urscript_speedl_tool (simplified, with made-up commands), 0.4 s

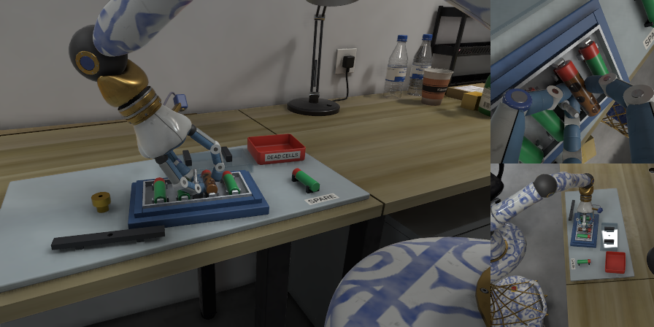R -70 277 532, 51 85 13, 62 -26 -74, 12, tips 0 -9 144, 21 11 146, -7 4 144. Base. Camera 326, 0 41 91, 100 -1 0

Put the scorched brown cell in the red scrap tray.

speedl(in_tool([0.007, 0.004, -0.004, 0.04, -0.05, 0.00]), a=5)
rq_move(255)
set_thumb([0.000, 0.000, 0.000])
set_index([0.000, 0.000, 0.000])
set_middle([0.000, 0.000, 0.000])
set_base([0.000, 0.000, 0.000])
